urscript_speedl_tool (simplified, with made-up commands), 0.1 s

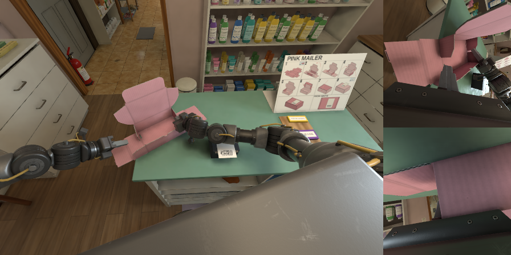R -71 612 499, -47 54 70, -83 0 -56, 3. L -295 575 331, 52 62 58, 74 -67 5, 0. Base. Camera 659, 0 81 58, 100 0 0

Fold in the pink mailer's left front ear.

right: speedl(in_tool([0.000, 0.000, 0.000, 0.00, 0.00, 0.00]), a=5)
right: rq_move(255)
left: speedl(in_tool([-0.088, 0.012, -0.046, 0.08, -0.42, -1.70]), a=5)
left: rq_move(255)
set_base([0.000, 0.000, 0.00])
